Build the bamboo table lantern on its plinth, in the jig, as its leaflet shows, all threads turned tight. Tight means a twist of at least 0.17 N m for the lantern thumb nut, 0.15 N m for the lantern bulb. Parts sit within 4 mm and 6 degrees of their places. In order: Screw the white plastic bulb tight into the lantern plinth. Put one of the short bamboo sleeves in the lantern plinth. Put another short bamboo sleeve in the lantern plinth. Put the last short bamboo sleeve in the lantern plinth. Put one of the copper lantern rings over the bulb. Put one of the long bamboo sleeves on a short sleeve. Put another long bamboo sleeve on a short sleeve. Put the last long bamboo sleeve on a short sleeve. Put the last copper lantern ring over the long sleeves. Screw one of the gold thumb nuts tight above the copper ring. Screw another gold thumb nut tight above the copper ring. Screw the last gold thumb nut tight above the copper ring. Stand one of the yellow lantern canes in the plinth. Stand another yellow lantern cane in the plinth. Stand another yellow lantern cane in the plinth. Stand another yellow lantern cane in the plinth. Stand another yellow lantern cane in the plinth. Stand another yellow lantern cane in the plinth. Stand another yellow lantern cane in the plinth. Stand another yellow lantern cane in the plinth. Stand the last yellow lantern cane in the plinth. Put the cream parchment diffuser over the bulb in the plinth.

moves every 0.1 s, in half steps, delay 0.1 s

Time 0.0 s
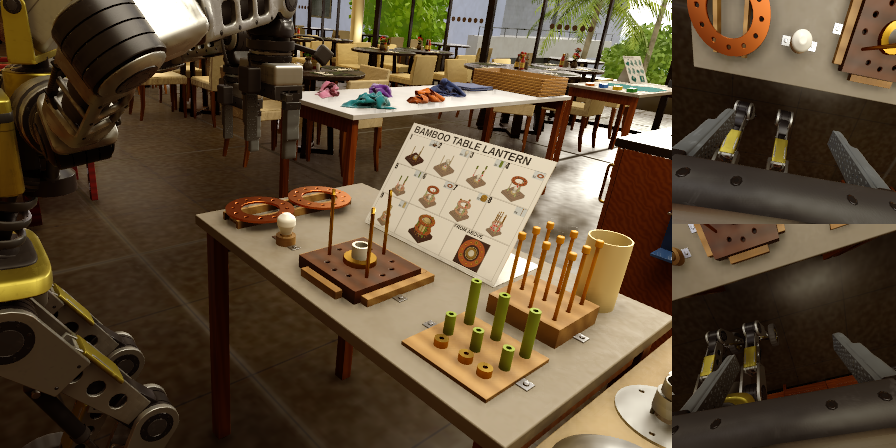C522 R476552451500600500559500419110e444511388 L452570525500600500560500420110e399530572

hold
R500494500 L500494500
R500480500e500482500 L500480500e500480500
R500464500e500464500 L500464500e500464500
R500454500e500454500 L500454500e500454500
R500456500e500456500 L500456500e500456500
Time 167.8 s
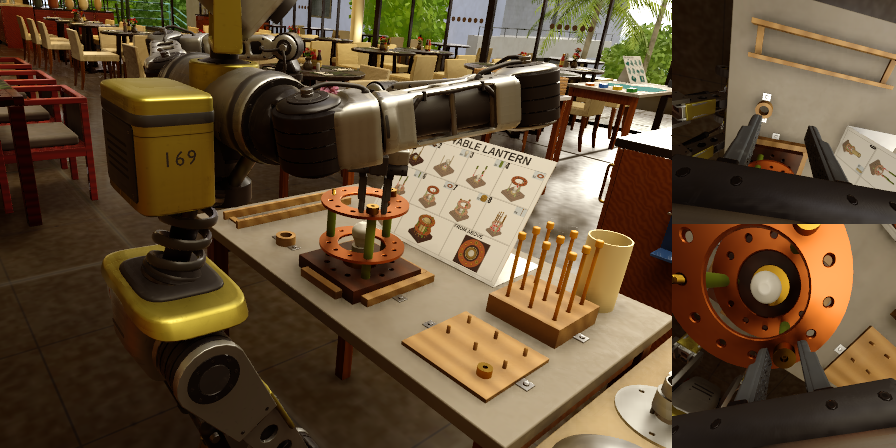C522 R523590488499600500598501520033e565523431 L473576560501600500578499562051e402529569

R500500500500432498500
hold
R500500500500496500500
R500500500500500500493
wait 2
R500500500500548500504e498490500
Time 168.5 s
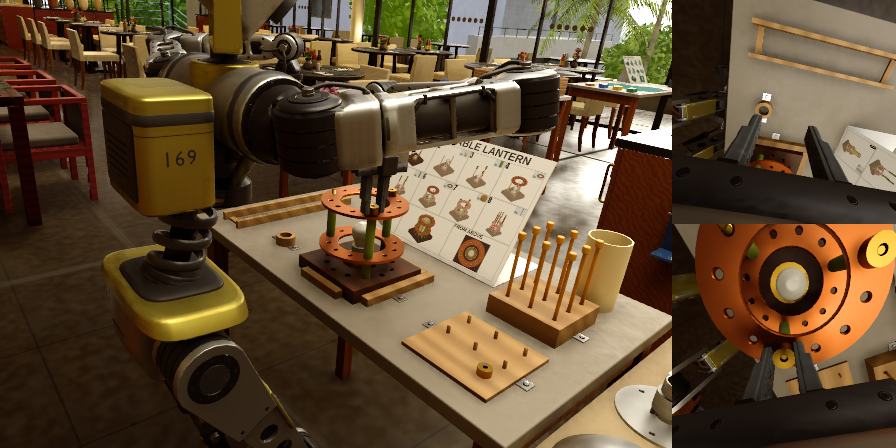C522 R523590488500600500588500548024e566524431 L473576560501600500578499562051e402529569

R500500500500594500500
R500500500500612500500
R500500500500614500500e498488500
R500500500500614500500
R500500500500614500500
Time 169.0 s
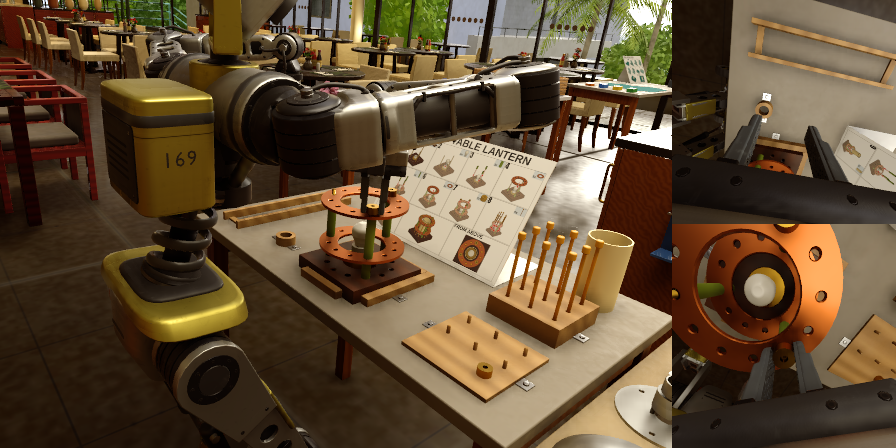C522 R523590488500600500594500465024e565521431 L473576560501600500578499562051e402529569

R500500500500614500500
R500500500500614500500e498488500
R500500500500616500500
R500500500500616500500
R500500500500614500500e496486502
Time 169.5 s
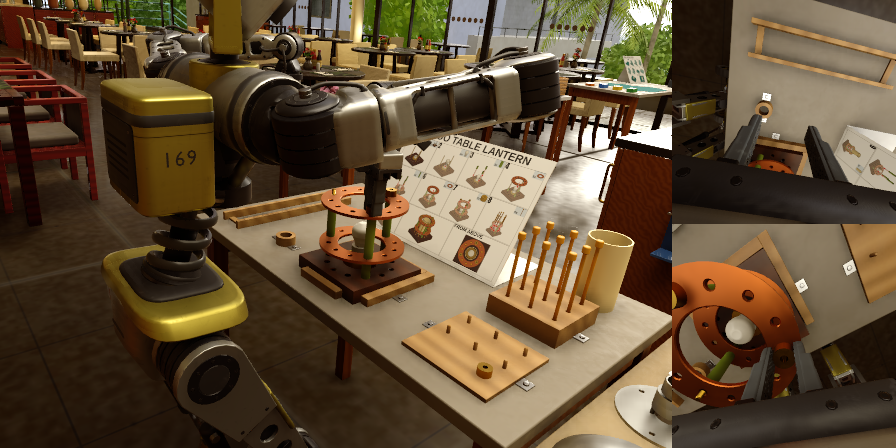C522 R523590488500600500515500401024e564519431 L473576560501600500578499562051e402529570

R500500500500614500500
R500500502500614500500
R500500502500614500500e496486504
R500500502500614500500
R500500502500614500500
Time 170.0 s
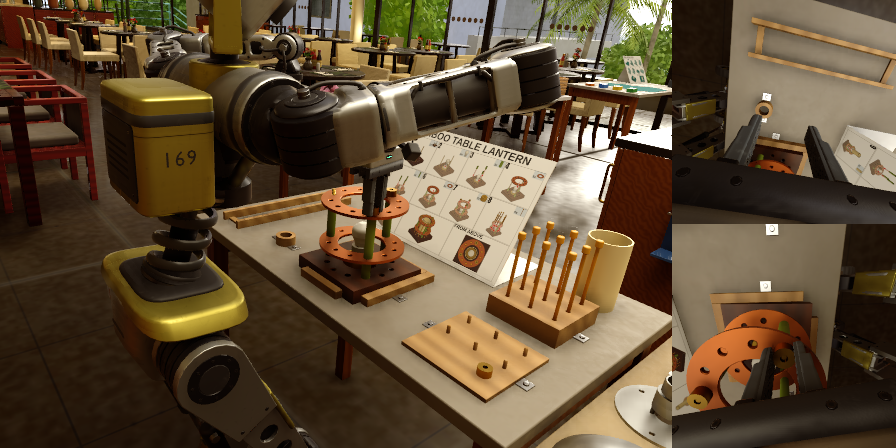C522 R523590488500600500429500430024e564516431 L473576560501600500578499562051e402529569

R500500500500614500500e494484501
R500500500500616500500
R500500500500616500500
R500500500500614500500
R500500500500614500500e492480503
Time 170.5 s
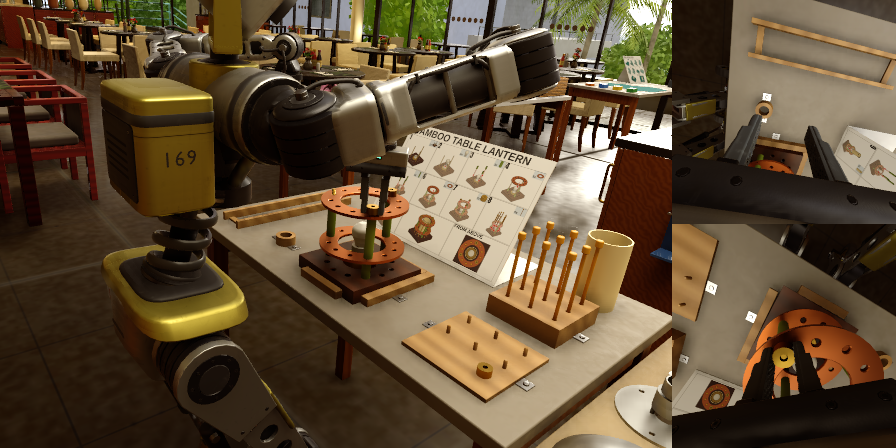C522 R523590488500600500408500538023e562512432 L473576560501600500578499562051e402529569

R500500500500614500500
R500500500500614500500
R500500500500614500500
R500500500500614500500e487478505
R500500500500614500500
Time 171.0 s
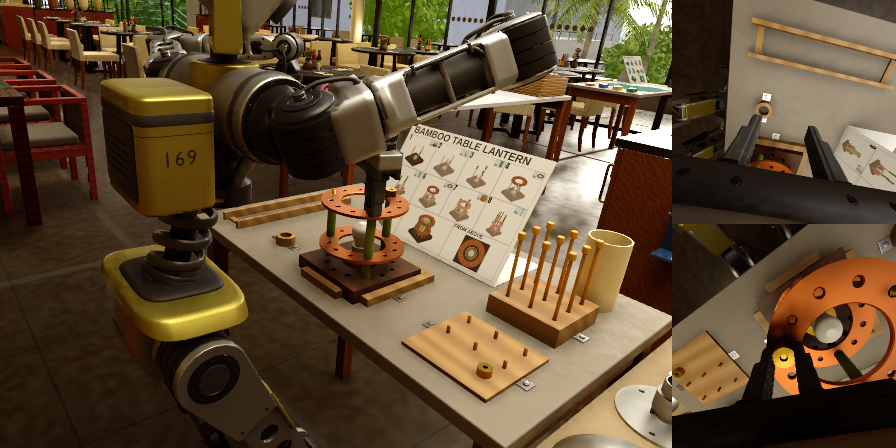C522 R523590488500600500487500599023e560507433 L473576560501600500578499562051e402529570

R500500500500614500500
R500500500500608500510
R500500502500568500500
R500500502500526500500
R500500500
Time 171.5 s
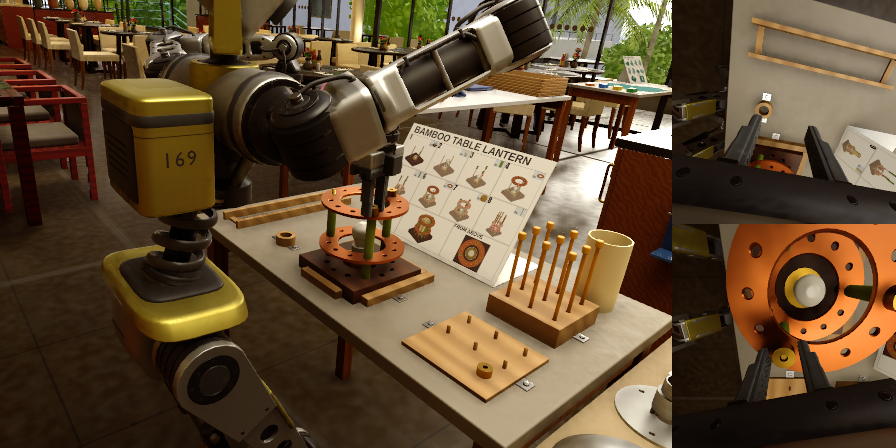C522 R523590488500600500565500576033e557503434 L473576560501600500578499562051e402529570

hold
hold
hold
R500500500500452500500
R500500500500404500500e510516497
R500500500500384500500
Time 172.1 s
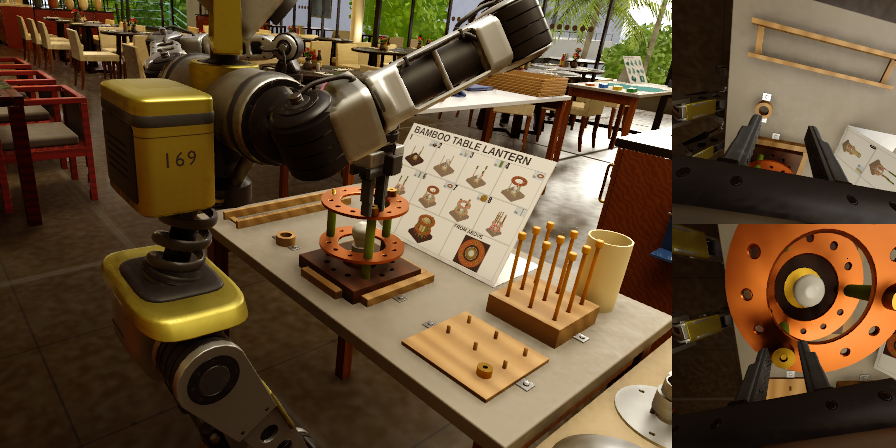C522 R523590488500600500546500589033e558505433 L473576560501600500578499562051e402529570

R500500500500384500500
R500502500500384500500
R500502500500384500500e506516499
R500500500500384500500
R502500500500384500500
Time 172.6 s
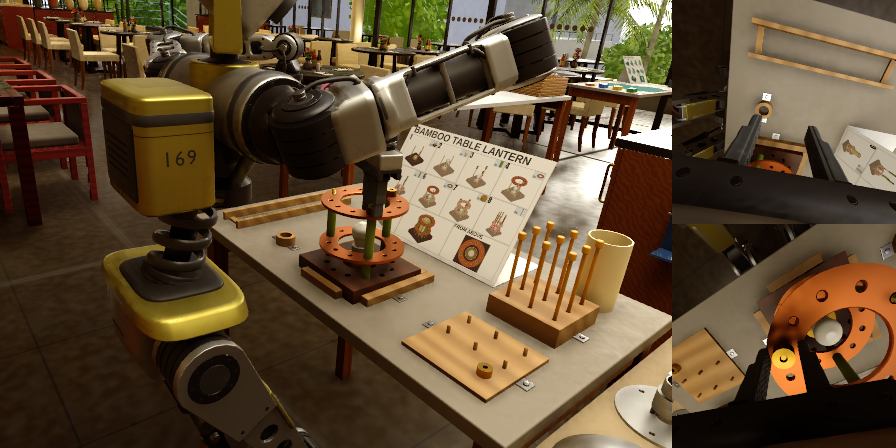C522 R523591488500600500453500588033e561509432 L473576560501600500578499562051e402529569

R500500500500384500500
R500500500500384500500
R500500500500384500500e504510498
R500500500500386500500
R500500500500386500500
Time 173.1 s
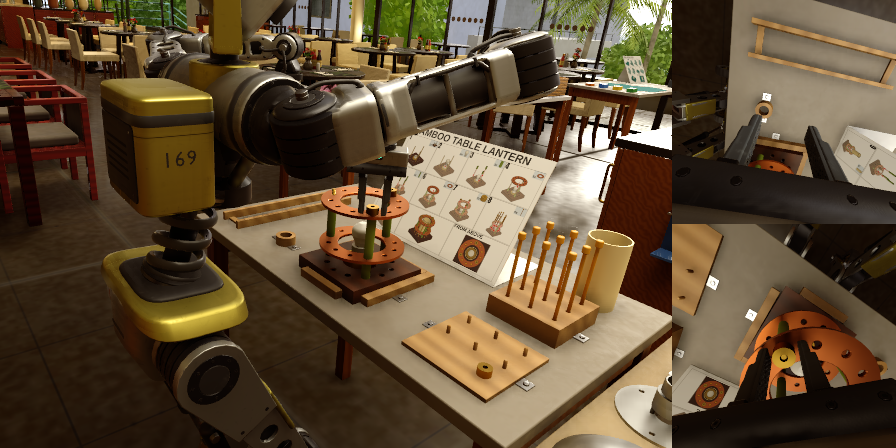C522 R523591488500600500400500490033e563514432 L473576560501600500578499562051e402529570

R500500500500384500500
R500500500500384500500e504510498
R500500500500384500500
R500500500500384500500
R500500500500384500500
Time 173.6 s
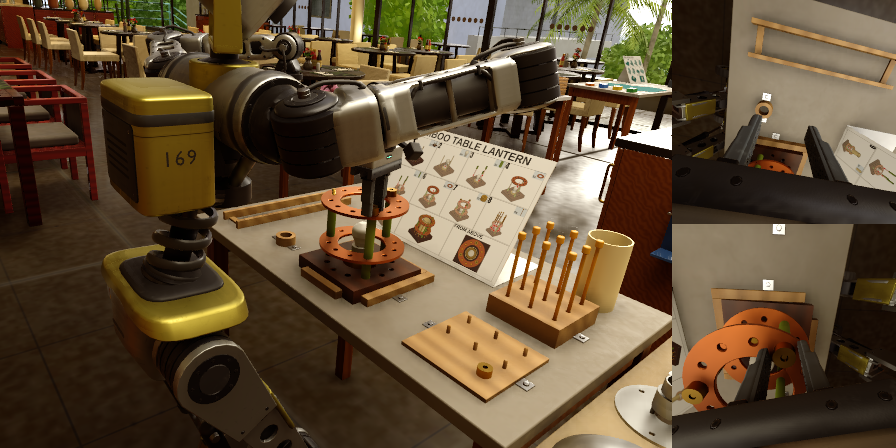C522 R523590488500600500461500408033e564518431 L473576560501600500578499562051e402529570

R500500500500384500500e502508498
R500500500500384500500
R500500500500384500500
R500500500500384500500
R500500500500384500500e502506498
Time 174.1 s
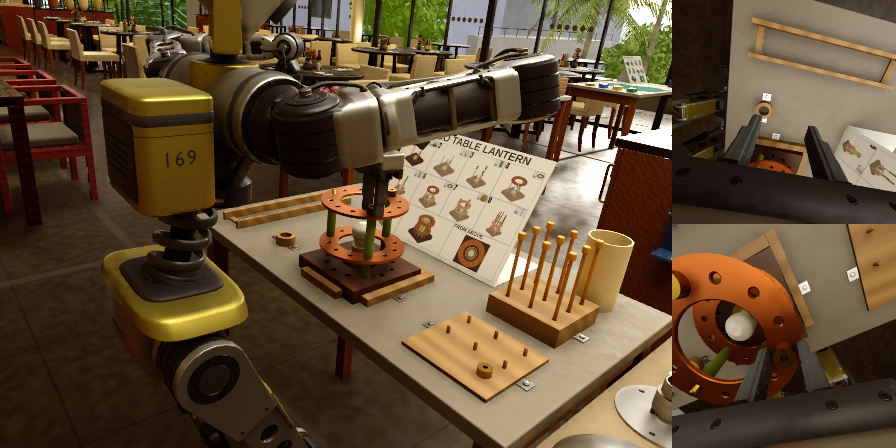C522 R523590488500600500562500422033e565521431 L473576560501600500578499562051e402529569

R500500500500392500484
R500500500500432500500
hold
R500502500500496500500
hold
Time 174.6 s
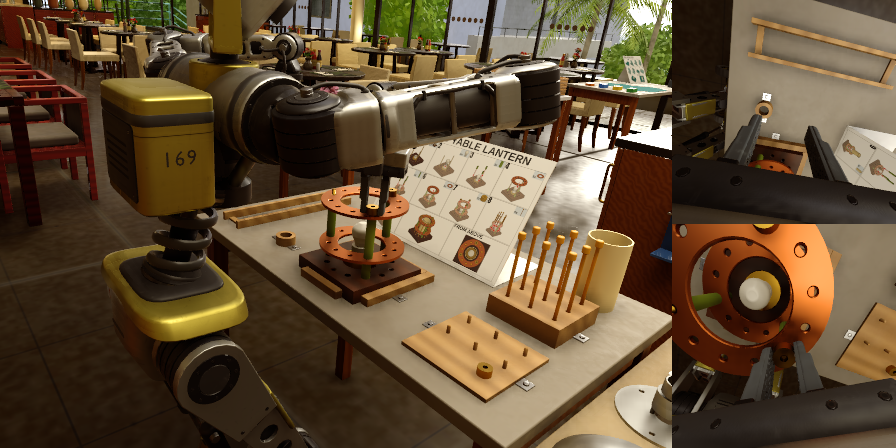C522 R523590488500600500596500473024e565522430 L473576560501600500578499562051e402529569

R500502500500500500492
hold
hold
R500502500500548500500
R500502500500596500500e498492502
R500502500500614500500
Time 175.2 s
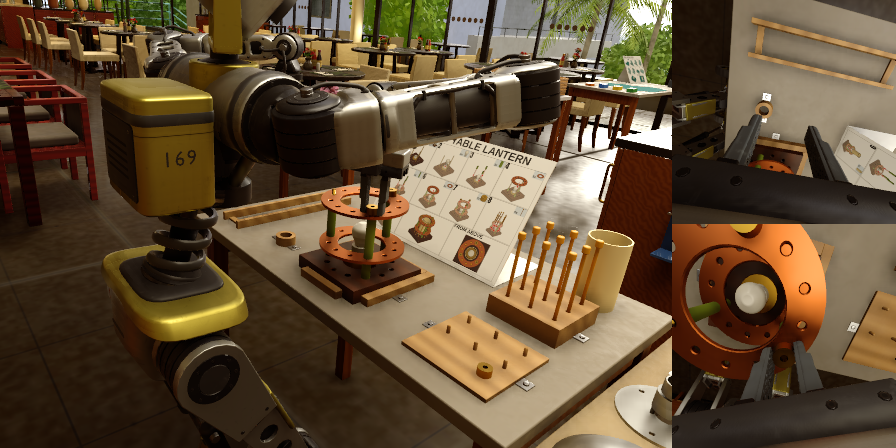C522 R523590488500600501587500451024e565522430 L473576560501600500578499562051e402529570

R500502500500614500500
R498502500500614502500e496486502
R498502500500616502500
R498502502500616500500
R498502502500614500500
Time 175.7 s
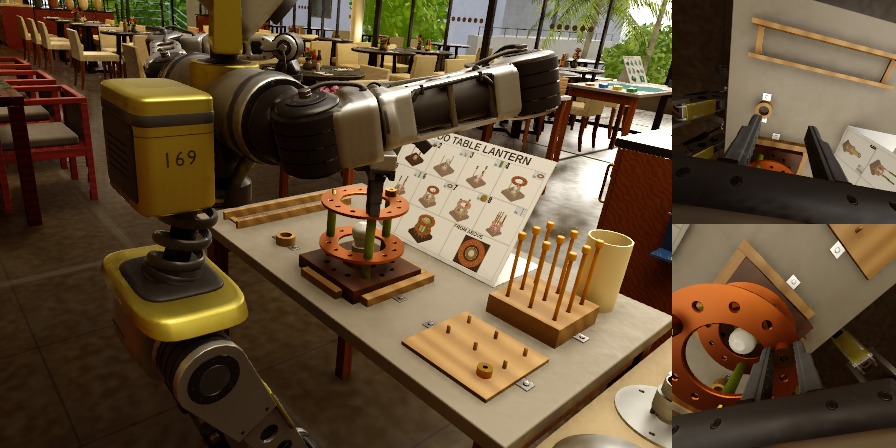C522 R523590488500600500489500401024e564518431 L473576560501600500578499562051e402529570

R498502502500614502500e496486502
R498502502500614502500
R500502502500616500500
R500502502500616500500
R500502502500614500500
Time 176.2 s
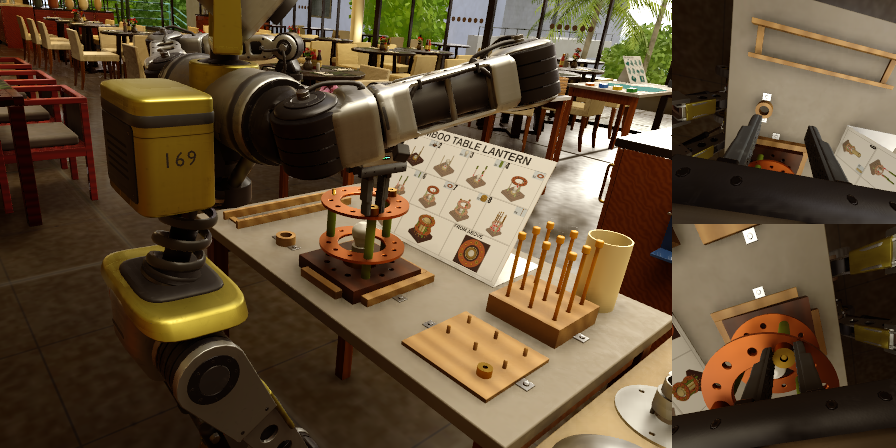C522 R523591488500600500408500461024e563515431 L473576560501600500578499562051e402529569

R500502502500614500500e494482503
R500500502500616500500
R500500502500616500500
R500500502500614500500
R500500502500614500500
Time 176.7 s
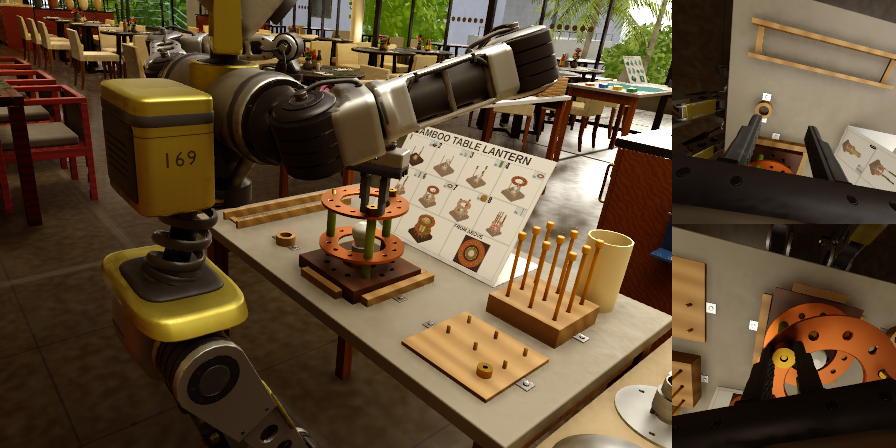C522 R523591488500600500421500561024e562511432 L473576560501600500578499562051e402529570

R500500502500616500500e492478503
R498500500500616500500
R498500500500616500504
R498500500500616500500
R500500502500618500500e487476505
